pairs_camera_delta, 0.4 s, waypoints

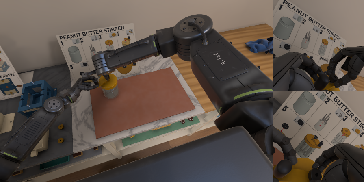R -151 -76 655, 0 54 84, -23 -82 53, 19, tips 11 23 105, 20 55 105, 6 55 105, -8 36 47, -18 35 43. L -198 -40 633, 91 -11 39, 32 80 -51, 22, tips 12 -21 104, 20 -57 106, 6 -56 105, -8 -34 55, -18 -33 50. Base. Head -17 57. Camera 678, 0 -54 -84

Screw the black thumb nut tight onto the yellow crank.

R: position x=+0 y=+1 z=+0 rotation rx=+0.5 ry=+6.3 rz=+9.6 thumb thumb_x=+0 thumb_y=-1 thumb_z=+0 index index_x=+0 index_y=+1 index_z=+0 middle middle_x=+0 middle_y=+1 middle_z=+0 ring ring_x=+0 ring_y=+0 ring_z=+0 little little_x=+0 little_y=+0 little_z=+0 | L: position x=+2 y=+3 z=-2 rotation rx=+0.5 ry=-0.5 rz=-1.5 grip=-1 thumb thumb_x=+0 thumb_y=+0 thumb_z=+0 index index_x=+0 index_y=+0 index_z=+0 middle middle_x=-1 middle_y=+1 middle_z=+0 little little_x=+0 little_y=+0 little_z=+0 | base forward=+0 left=+0 turn_left=+0.0
